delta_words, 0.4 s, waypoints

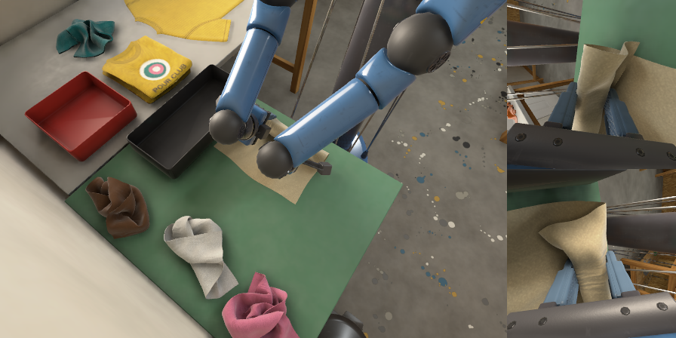R 44 668 501, 43 69 58, 43 -72 54, 40. L 146 667 420, 44 69 57, -43 72 -55, 39. Base. Camera 1503, 1 88 47, 100 -1 0

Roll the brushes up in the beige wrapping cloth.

R left 1 near 1 tipaway 0 close 2 L down 1 tipaway 0 close 3 B500500500
